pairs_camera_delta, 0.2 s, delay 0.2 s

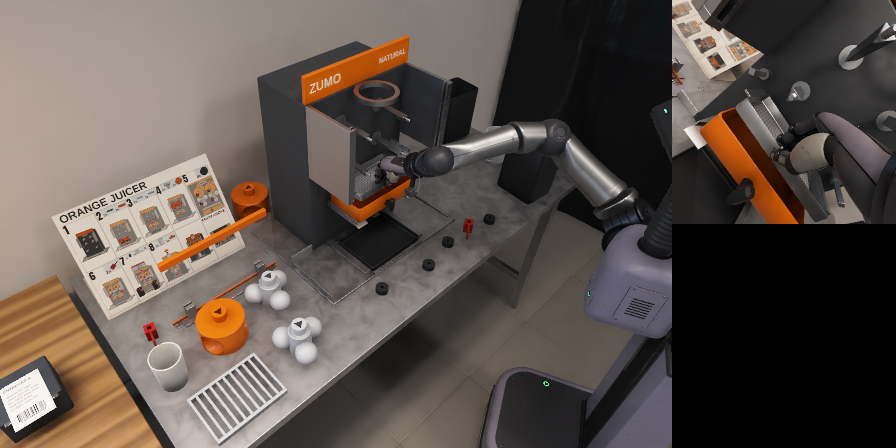R 123 -106 1310, -21 54 81, -75 -63 23, 0, tips 12 35 103, 18 45 105, 3 43 105, -11 44 102. Base. Camera 1775, 0 -74 -68

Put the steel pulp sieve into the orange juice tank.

position x=+1 y=+12 z=+10 rotation rx=+0.5 ry=+0.4 rz=-0.4 grip=+1 thumb thumb_x=+0 thumb_y=+31 thumb_z=-19 index index_x=-3 index_y=-27 index_z=-18 middle middle_x=+3 middle_y=-16 middle_z=-11 ring ring_x=+0 ring_y=-3 ring_z=-2 | base forward=+0 left=+0 turn_left=+0.0
